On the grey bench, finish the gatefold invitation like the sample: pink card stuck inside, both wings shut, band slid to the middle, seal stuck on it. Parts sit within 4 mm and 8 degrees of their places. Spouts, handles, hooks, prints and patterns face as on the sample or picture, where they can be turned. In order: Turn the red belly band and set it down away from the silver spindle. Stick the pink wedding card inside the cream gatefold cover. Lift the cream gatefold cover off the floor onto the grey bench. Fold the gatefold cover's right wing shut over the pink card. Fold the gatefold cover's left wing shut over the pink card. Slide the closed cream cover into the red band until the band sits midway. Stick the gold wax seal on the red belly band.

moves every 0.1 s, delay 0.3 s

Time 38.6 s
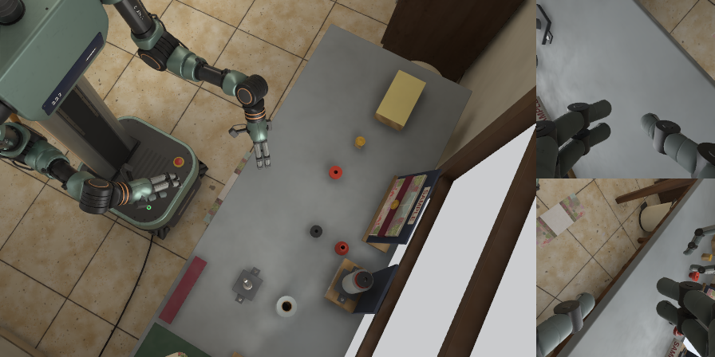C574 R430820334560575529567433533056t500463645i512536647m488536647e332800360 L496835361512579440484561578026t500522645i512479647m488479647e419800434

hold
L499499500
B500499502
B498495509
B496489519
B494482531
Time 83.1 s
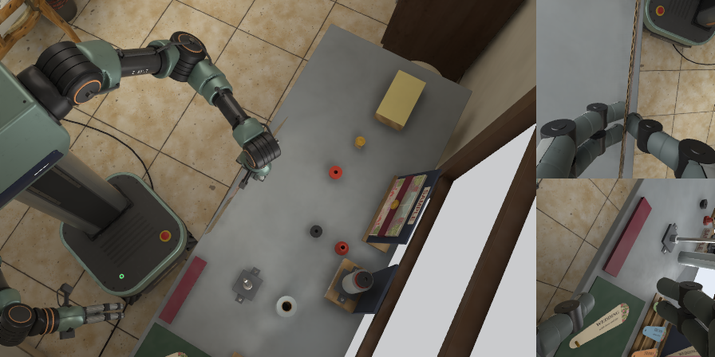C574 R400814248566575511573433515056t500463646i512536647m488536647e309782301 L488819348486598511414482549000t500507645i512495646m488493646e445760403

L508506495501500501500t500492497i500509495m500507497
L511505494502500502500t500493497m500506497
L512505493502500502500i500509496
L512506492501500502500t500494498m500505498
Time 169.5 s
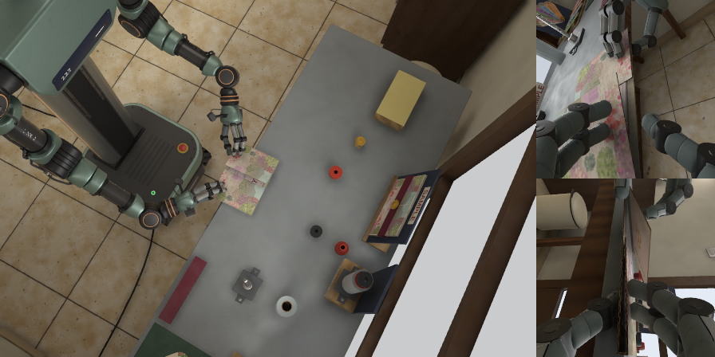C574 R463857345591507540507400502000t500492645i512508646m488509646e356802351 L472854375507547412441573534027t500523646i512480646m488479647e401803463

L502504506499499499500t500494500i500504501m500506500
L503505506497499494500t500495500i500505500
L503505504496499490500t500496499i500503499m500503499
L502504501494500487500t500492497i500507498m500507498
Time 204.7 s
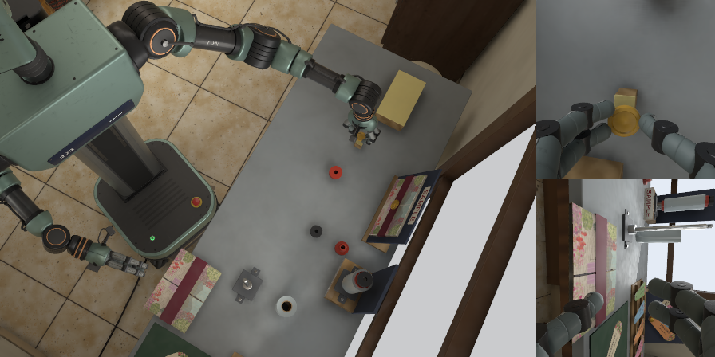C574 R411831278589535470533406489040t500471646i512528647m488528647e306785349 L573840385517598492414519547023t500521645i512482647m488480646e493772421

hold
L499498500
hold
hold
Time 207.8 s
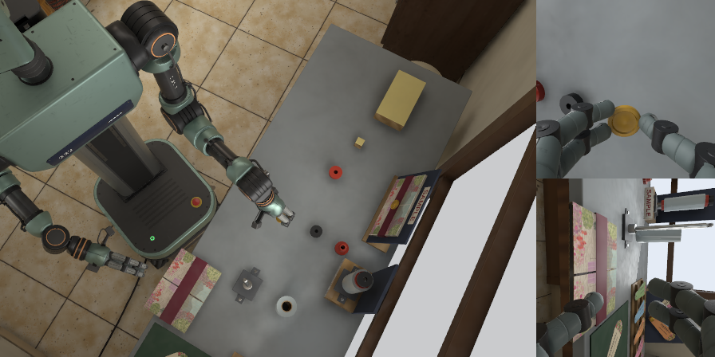C574 R411832278589535470533406489040t500471646i512528647m488528647e306785349 L509838318530594484417534545023t500521645i512482647m488480646e439801385

hold
hold
L500500501
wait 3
B500497500
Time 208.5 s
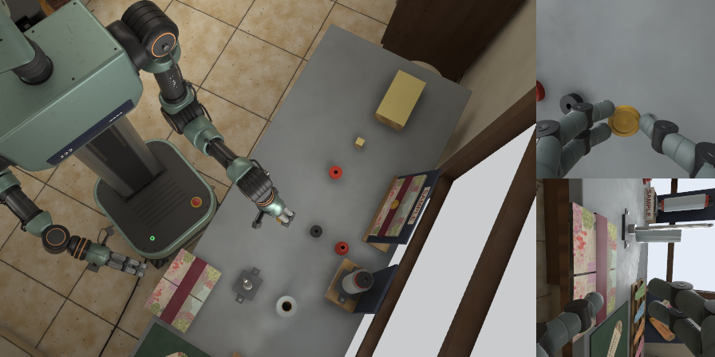C574 R411832278589535470533406489040t500471646i512528647m488528647e306785349 L509839318530594484417534544023t500521645i512482647m488480646e440802385

B499490500
B497480500
B495469500
B494460499
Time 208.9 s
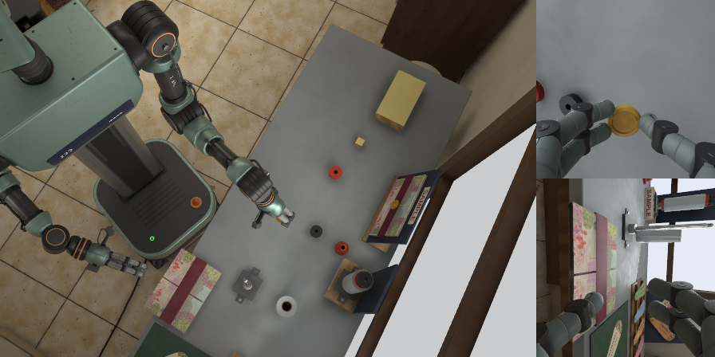C574 R411831278589535470533406490040t500471646i512528647m488528647e305785349 L509839318530594483417534544023t500521645i512482647m488480646e439802385

B493452499
B491445499
B490439499
B490436499
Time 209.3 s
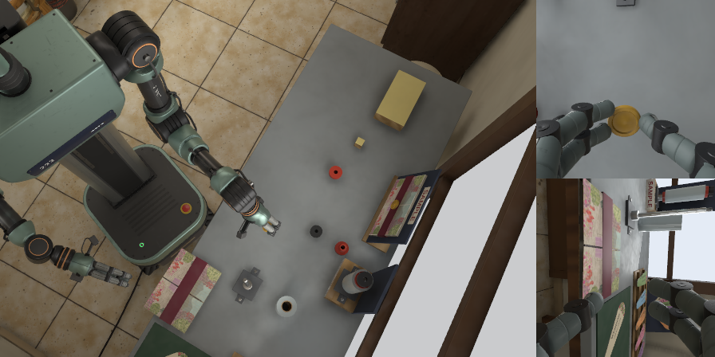C574 R398831270589535470533406489040t500471646i512528647m488528647e295785342 L497839310530594483417534545023t500521645i512482647m488480646e429802378

B491434499
B491435499
B491436499
B491440500
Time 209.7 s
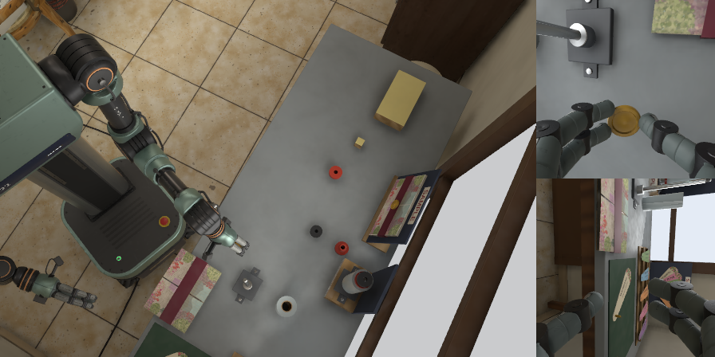C574 R375831255589535470533406489040t500471646i512528647m488528647e273785328 L473839295530594483417534545023t500521645i512482647m488480646e407802363

B491444500
L501500502500500500500 B492450499
B494459499
B495467499
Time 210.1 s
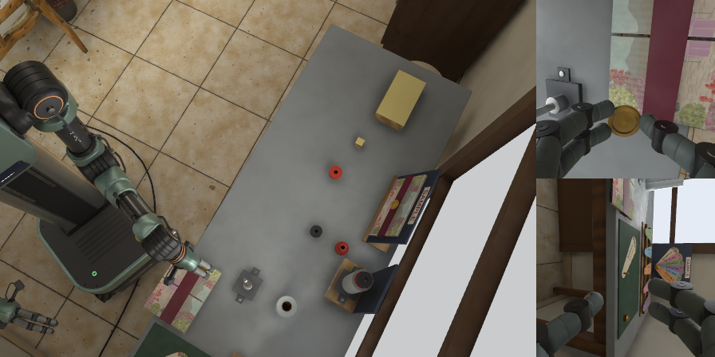C574 R351832239589535470533406489040t500471646i512528647m488528647e249785312 L450839279530594484418534545023t500521645i512482647m488480646e384802348

L502500502 B496477500
B498487500
hold
hold
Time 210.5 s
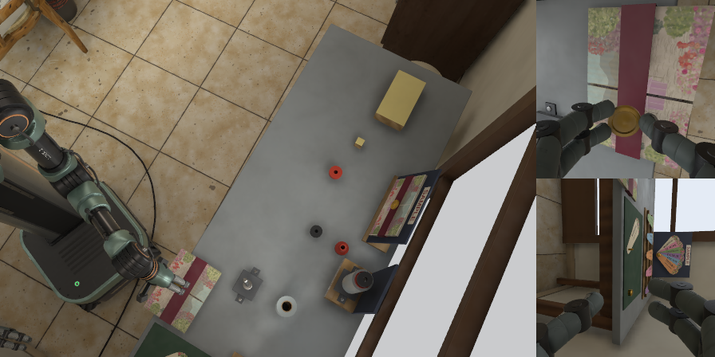C574 R336832230589534470533406489040t500471646i512528647m488528647e233785302 L435838269530594484418534545023t500521645i512482647m488480646e367801337

Lt500492498m500508497
hold
hold
L499500499501500502500t500492497i500506498m500504499
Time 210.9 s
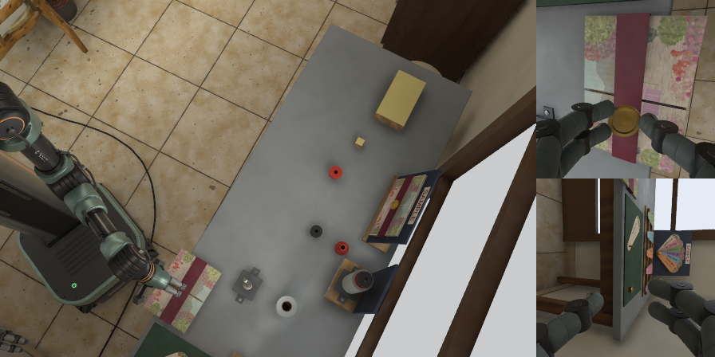C574 R335831229589535470533406489040t500471646i512528647m488528647e231785301 L434839268530594484418534545023t500521645i512482647m488480646e365802335

L502503499502500504500t500495498i500504499m500502500
L505506498504500507500t500501502i500500502m500497503
L504507498504500508500t500501503i500501502m500500503
L502503498502500505500i500502502m500501502
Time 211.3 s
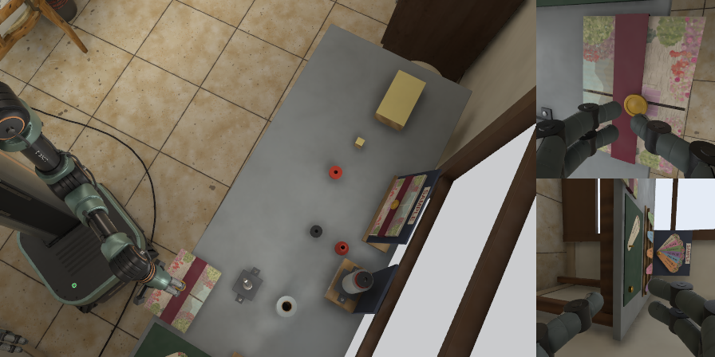C574 R335832229589535470533406489040t500471646i512528647m488528647e230785300 L434839268528595485417532546007t500512643i512489645m488487644e365801335

L500500500t500497501i500504500m500504500
Lt500495500i500505500m500506500
L499499501t500499500i500499500m500501500
L500499500500500501500t500512500i500487500m500491500
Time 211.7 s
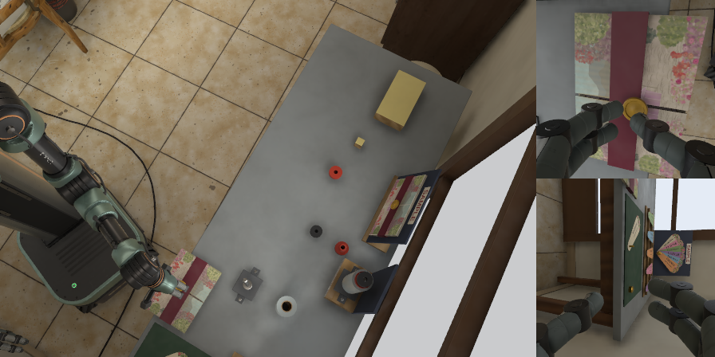C574 R335832229589535470533406489040t500471646i512528647m488528647e230785300 L435842267520597489415523547007t500512645i512490647m488486647e372800332

L500499501501500502500t500519500i500480500m500483500
L500500502502500503500
L501500501502500504500
L501500501503500505500
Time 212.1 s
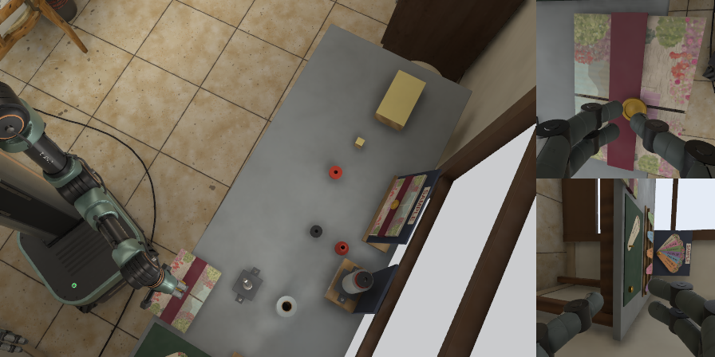C574 R335832229589535470533406489040t500471646i512528647m488528647e230785300 L435841267519598489414522547014t500516646i512486647m488485647e372800332

L500500502503500506500
L500500502503500505500
L500501502503500505500
L501500502503500505500
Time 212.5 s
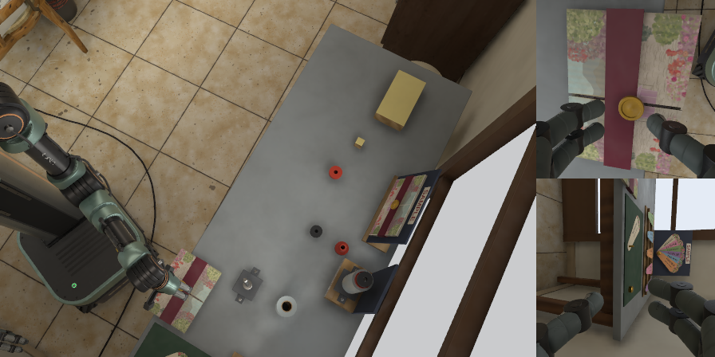C574 R335832229589535470533406489040t500471646i512528647m488528647e230785300 L435842268512599493413514548038t500528645i512473647m488473647e376799330

L501500502502500505500
L500500501502500505500
L500500501502500503500
L499500501501500502500
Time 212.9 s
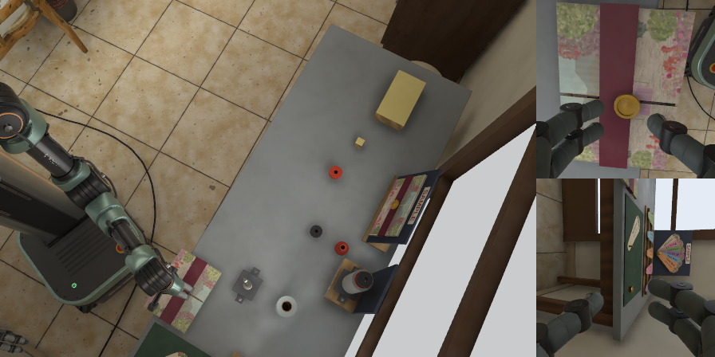C574 R335832229589535470533406489040t500471646i512528647m488528647e230785300 L436843268505600498412505548038t500528645i512473647m488473647e380797328

L499499501
hold
hold
L500502501t500498500i500502500m500502500
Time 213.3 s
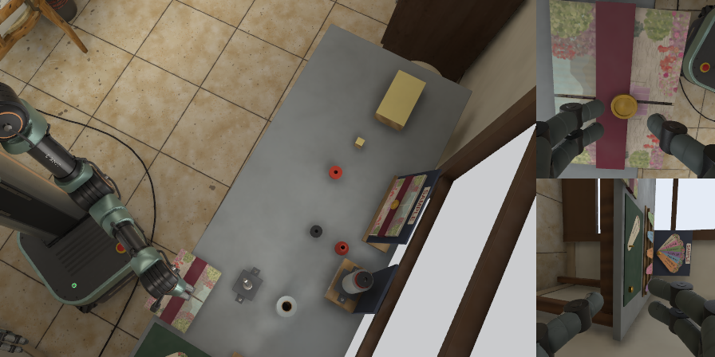C574 R335832229589535470533406489040t500471646i512528647m488528647e230785300 L436843268500600500412500548038t500528645i512473647m488473647e383796327

L500506501t500497499i500503499m500503499
L500509501t500494499i500505499m500505499
L500510501t500499500i500501500m500502500
L500511501t500497500i500503500m500503500
L500510501t500502501i500499501m500499501
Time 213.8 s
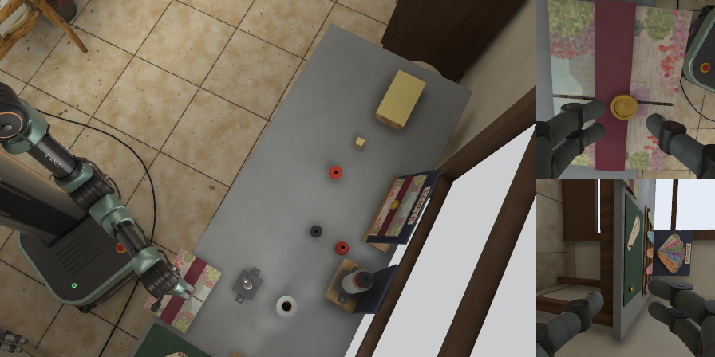C574 R335832229589535470533406489040t500471646i512528647m488528647e230785300 L436844269500600500412500548035t500527645i512474647m488474647e383796327

L500507500i500499500m500499500
L499505500
L499502500
hold
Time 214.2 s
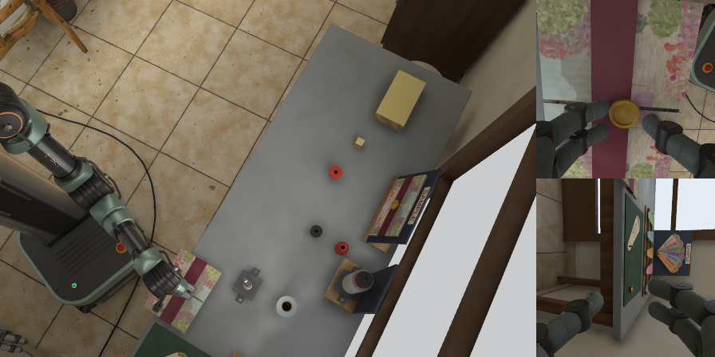C574 R335832229589535470533406489040t500471646i512528647m488528647e230785300 L436849269500600500412500548030t500524645i512477646m488477647e383796328

hold
Lt500498500
Lt500495499i500503500m500503500
Lt500496500
Lt500498500i500501500m500502500
Lt500496499i500503499m500503499
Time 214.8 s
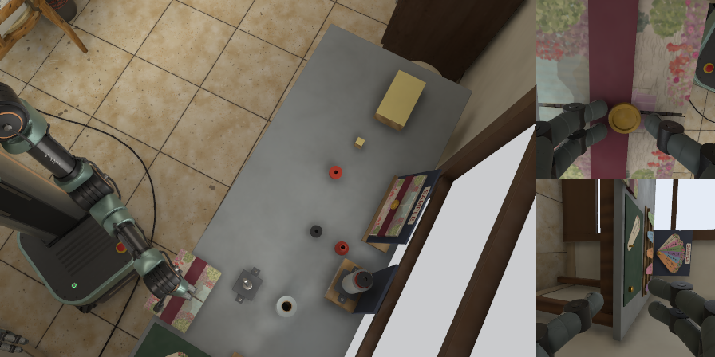C574 R335832229589535470533406489040t500471646i512528647m488528647e230785300 L436851269500600500412500548033t500526646i512476646m488476646e383796328

Lt500499500i500501500m500501500
Lt500496499i500503500m500503500
Lt500500501i500499500m500500501
Lt500501500i500501500
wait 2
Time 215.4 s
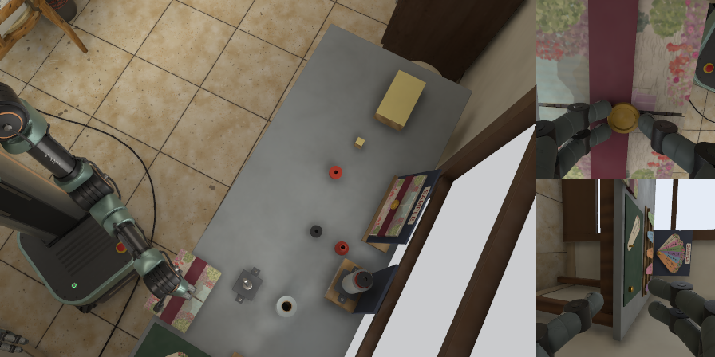C574 R335832229589535470533406489040t500471646i512528647m488528647e230785300 L436851269500600500412500548022t500519645i512480646m488480646e383796328

hold
L500499500
L501499499m500501500
L502499497
L503499496
L503499496
L503499496
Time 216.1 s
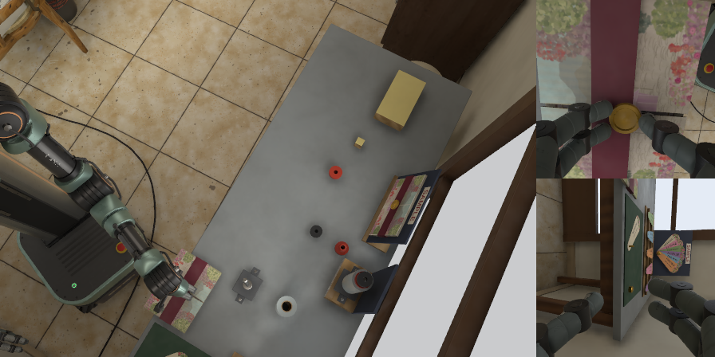C574 R335832229589535470533406489040t500471646i512528647m488528647e230785300 L436851268500600500412500548024t500521645i512480646m488480647e383796327

L502499497
L501499498
hold
L500499500
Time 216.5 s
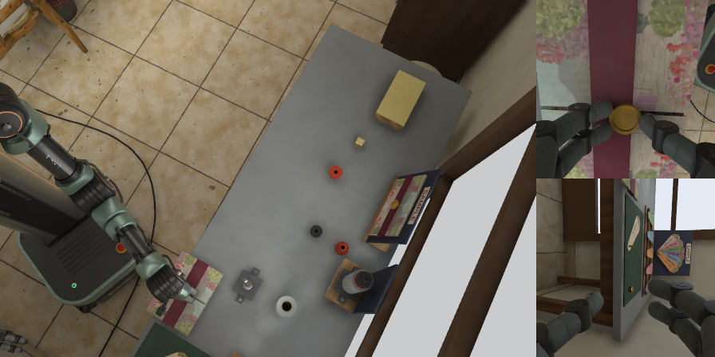C574 R335832229589535470533406489040t500471646i512528647m488528647e230785300 L438851266500600500412500548023t500521645i512480646m488480647e384795325

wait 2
Lt500496501i500504501m500506500
L500500502
Lt500501500i500505500m500506500
L499501502i500506499m500500499
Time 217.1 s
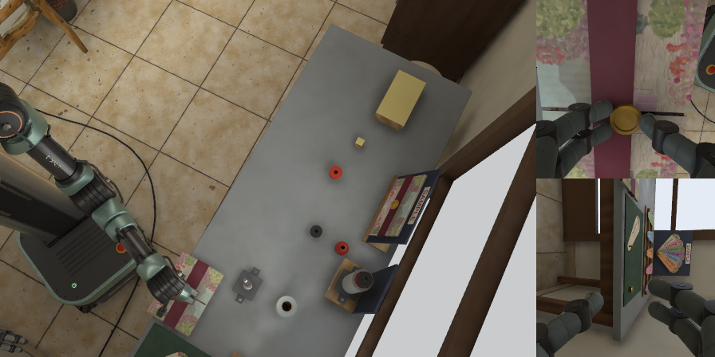C574 R335832229589535470533406489040t500471646i512528647m488528647e230785300 L438851265500600500412500548023t500521645i512480646m488480647e385795324

L499501502i500506500
Li500505500
Li500505500
Li500506499
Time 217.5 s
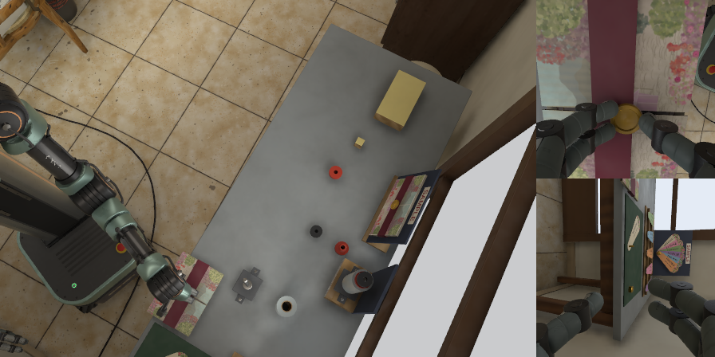C574 R335832229589535470533406489040t500471646i512528647m488528647e230785300 L438851266500600500412500548019t500521645i512486647m488483647e385795325

Li500507499
Li500507499
Li500504499
Lt500496499i500504498m500502499
Lt500495498i500505497m500503499
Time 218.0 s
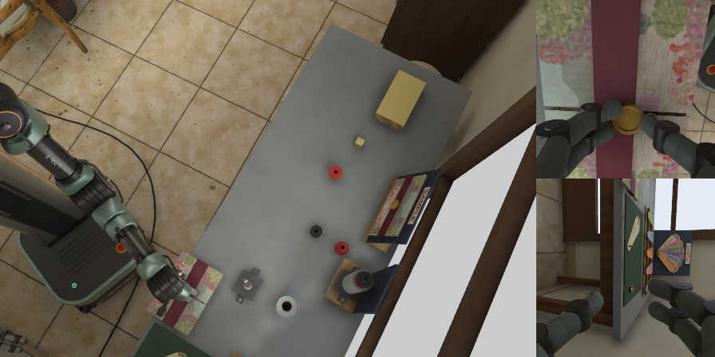C574 R335832229589535470533406489040t500471646i512528647m488528647e230785300 L438851266500600500412500548019t500522646i512489647m488483646e385795325

Lt500495499i500505498
hold
hold
hold
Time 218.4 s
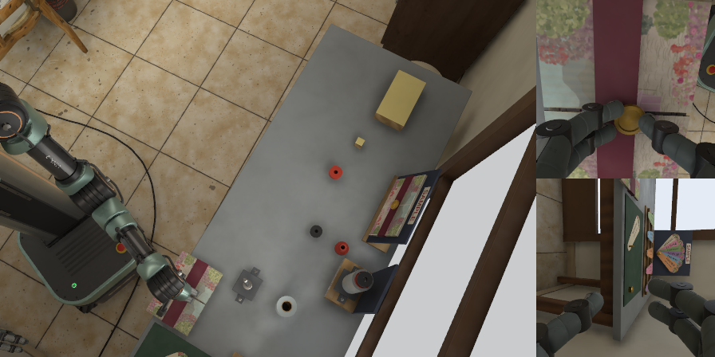C574 R335832229589535470533406489040t500471646i512528647m488528647e230785300 L438851266500600500412500548014t500519644i512491646m488485646e385795325

L500500502
L500499502
L499498501
L499497501t500499499i500503498
Li500502499
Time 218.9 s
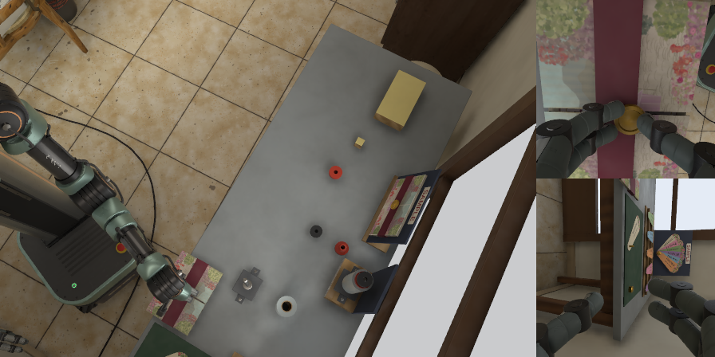C574 R335832229589535470533406489040t500471646i512528647m488528647e230785300 L438850266500600500412500548014t500519645i512491647m488486646e385795325

Lt500499500i500502500
hold
Lt500500501i500501501m500501501
Lt500497501i500502501m500503501
hold
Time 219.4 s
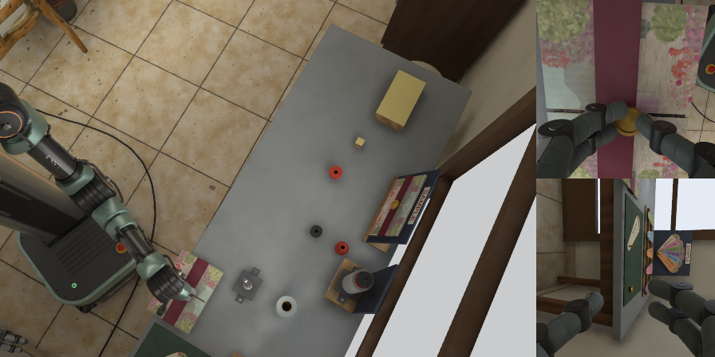C574 R335831229589535470533406489040t500471646i512528647m488528647e230785300 L438850266500600500412500548011t500517644i512494646m488486646e385795325

L500498501t500502500i500486500m500495500
L499494501t500509500i500480499m500490500
L499489500i500481499m500490500
L499487500t500505500i500491500
L500487501
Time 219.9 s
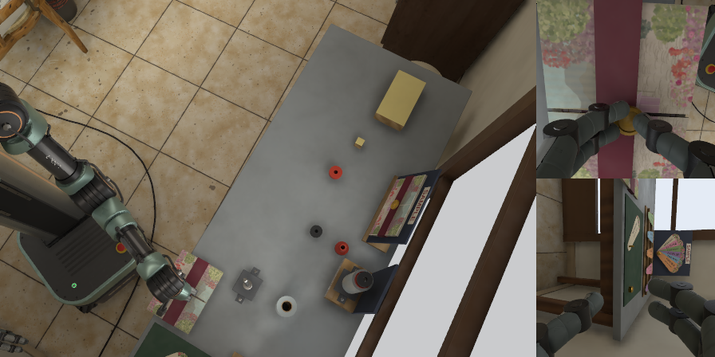C574 R335832229589535470533406489040t500471646i512528647m488528647e230785300 L438850266500600500412500548009t500516645i512493647m488487646e385795325

L500492501
Li500501500
hold
hold
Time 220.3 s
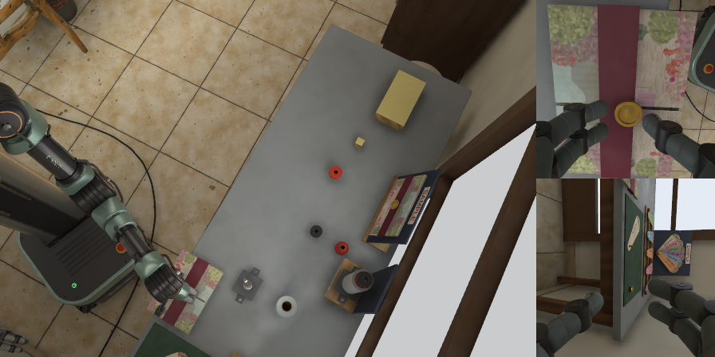C574 R335832229589535470533406489040t500471646i512528647m488528647e230785300 L438845266500600500412500548030t500524645i512476646m488477647e385795325

Lt500503501i500498501m500498501
Lt500515504i500485504m500485504
Lt500529505i500472504m500470504
Lt500541500i500459500m500457499
Lt500535496i500463496
Lm500478496
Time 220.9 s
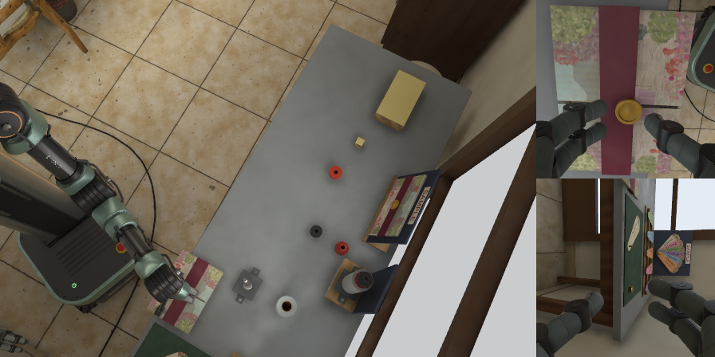C574 R335832229589535470533406489040t500471646i512528647m488528647e230785300 L438844266500600500412500548033t500526646i512475647m488475647e385795325

Lt500511497
hold
Li500499500
Lt500494500i500505500m500505500
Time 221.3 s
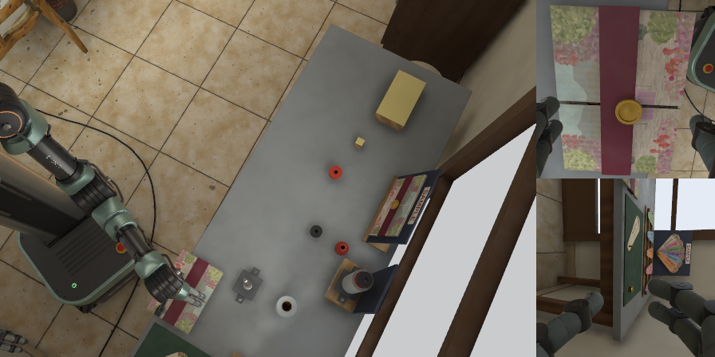C574 R335832229589535470533406489040t500471646i512528647m488528647e230785300 L438844266500600500412500548123t500571647i512429648m488431648e385795325

Lt500487500i500512500m500512500
Lt500488500i500512500
Lt500491499i500511499m500510499
Lt500493500i500511500m500510500
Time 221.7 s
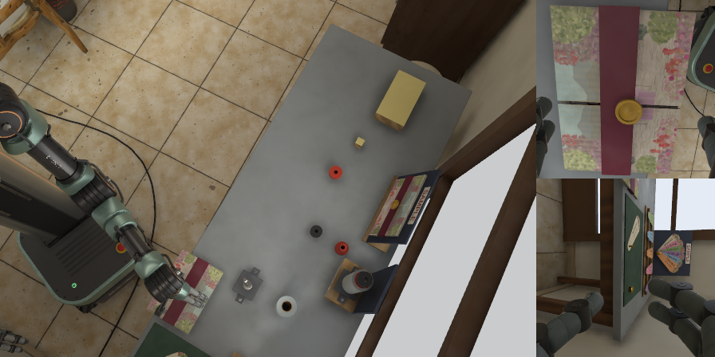C574 R335832229589535470533406489040t500471646i512528647m488528647e230785300 L438844266500600500412500548126t500574646i512428647m488428647e385795325

Lt500495500i500512500m500510500
Lt500495500i500512500m500511500
Lt500494500i500512496m500511499
Lt500492500i500512491m500511495
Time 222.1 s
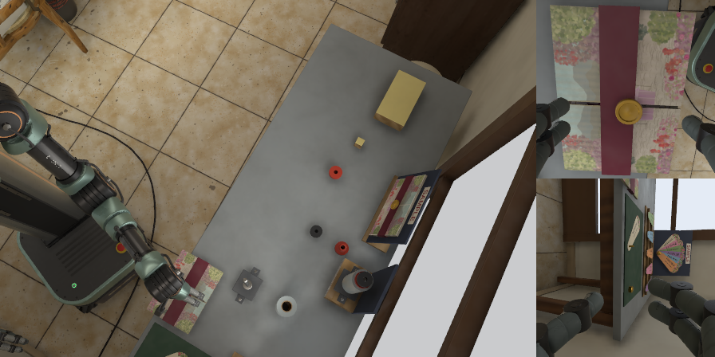C574 R335832229589535470533406489040t500471646i512528647m488528647e230785300 L438844266500600500412500548099t500559646i512444646m488443647e385795325

Lt500491500i500513485m500512489
Lt500491497i500511488m500512485
Lt500491494i500503494m500510489
Lt500491490i500503498m500503494
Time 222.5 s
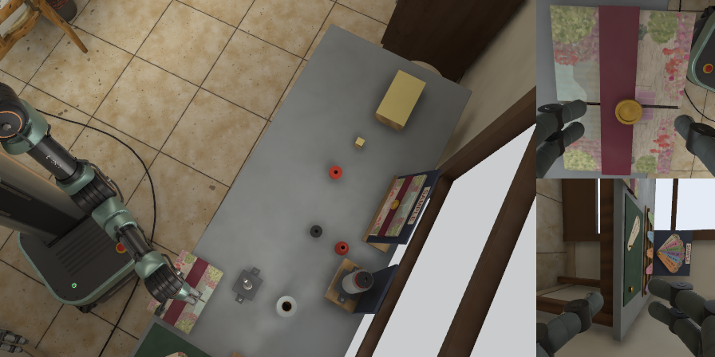C574 R335832229589535470533406489040t500471646i512528647m488528647e230785300 L438844266500600500412500548077t500552646i512460643m488457645e385795325

Lt500488486m500503498
Lt500490491i500499499
Lt500494500i500503498m500506498
Lt500505504i500501500m500501500
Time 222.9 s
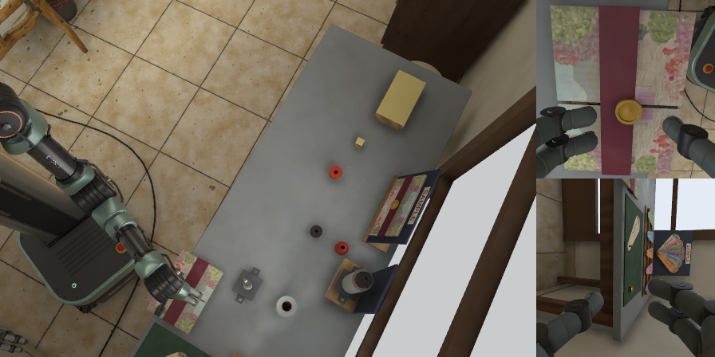C574 R335832229589535470533406489040t500471646i512528647m488528647e230785300 L438844266500600500412500548053t500540640i512469631m488470631e385795325

Lt500502498
Lt500499495m500498501
Lt500496496
Lt500495499i500505499m500504499
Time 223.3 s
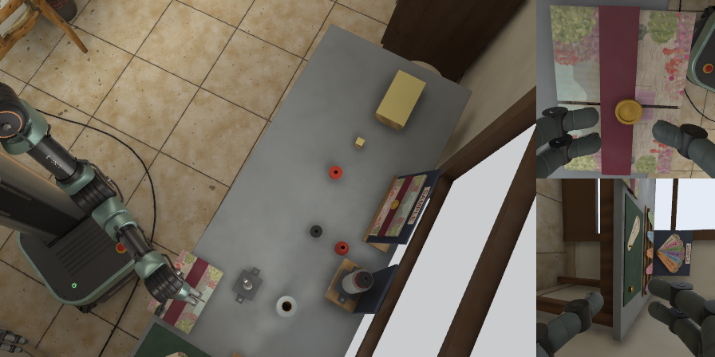C574 R335832229589535470533406489040t500471646i512528647m488528647e230785300 L438844266500600500412500548042t500532634i512472630m488474630e385795325

Lt500489496i500510497m500509497
Lt500499500i500499500m500499500
Lt500503500
Lt500505502
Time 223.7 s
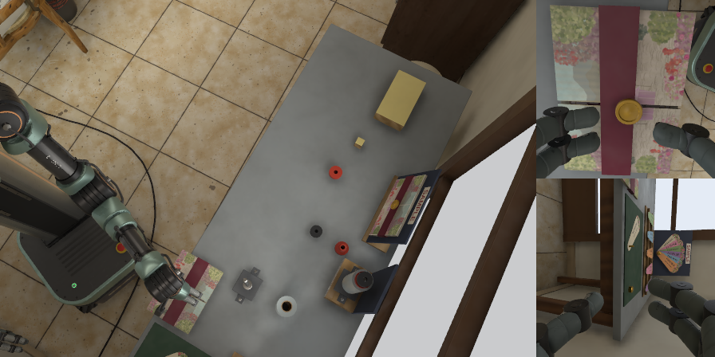C574 R335832229589535470533406489040t500471646i512528647m488528647e230785300 L438844266500600500412500548042t500531630i512471631m488472630e385795325

L499500501
Lt500501500
hold
L500500501
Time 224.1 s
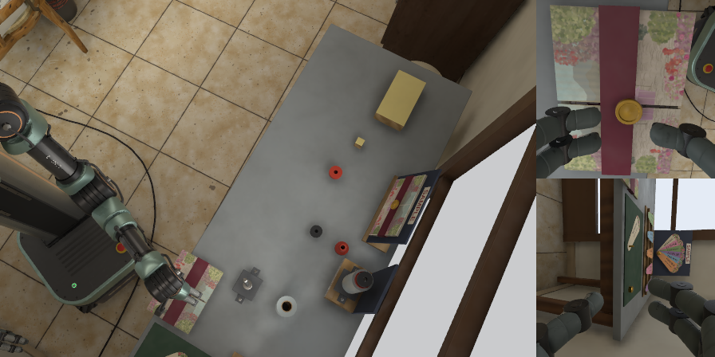C574 R335832229589535470533406489040t500471646i512528647m488528647e230785300 L438844266500600500412500548039t500529629i512472630m488473630e385795325

hold
hold
L499500501
L499500502
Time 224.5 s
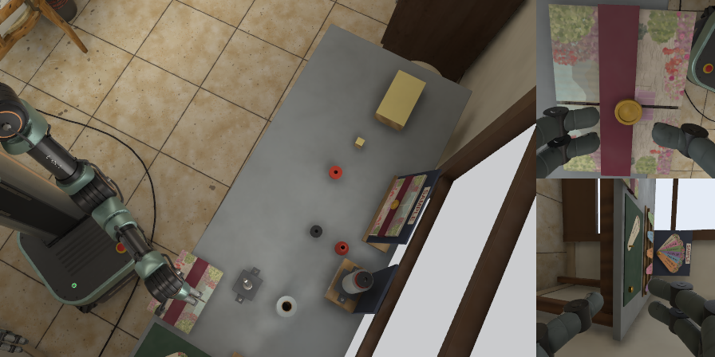C574 R335832229589535470533406489040t500471646i512528647m488528647e230785300 L438845266500600500412500548041t500530629i512472630m488472630e385795325

hold
L500500501
L500500501500499500500
hold
L499500501
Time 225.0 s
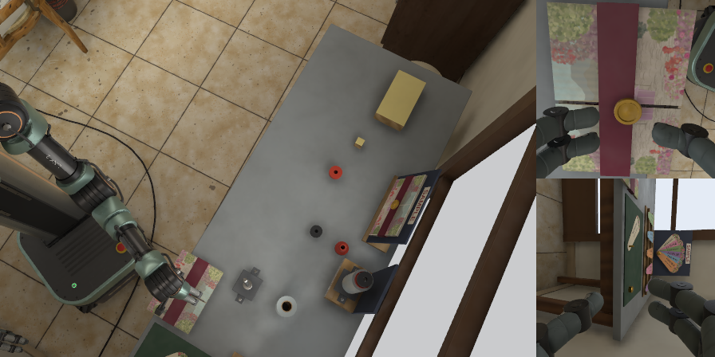C574 R335832229589535470533406489040t500471646i512528647m488528647e230785300 L438845267500600500412500548041t500530629i512472630m488472630e385795325

hold
L499500501
hold
hold
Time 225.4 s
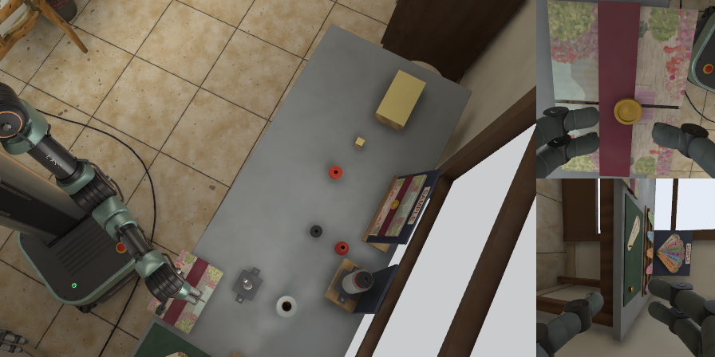C574 R335832229589535470533406489040t500471646i512528647m488528647e230785300 L438845267500600500412500547041t500530629i512472630m488472630e385795325

L500500501
hold
L499500501
L499500501
L499500501
L500500501500499500500
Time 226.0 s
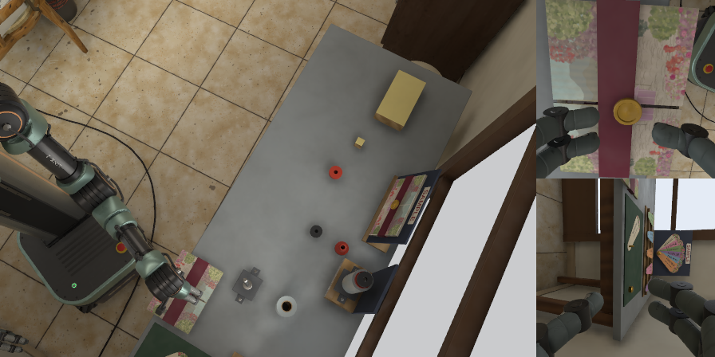C574 R335832229589535470533406489040t500471646i512528647m488528647e230785300 L438846267500600500412500547041t500530629i512472630m488472630e385795326

hold
L500499501
L499500501
hold
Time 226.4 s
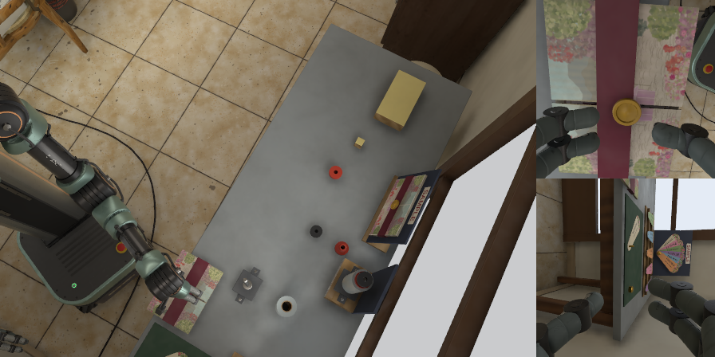C574 R335832229589535470533406489040t500471646i512528647m488528647e230785300 L438846267500600500412500547041t500530629i512472630m488472630e385795326

hold
hold
L499504501
L500508501
L500512501
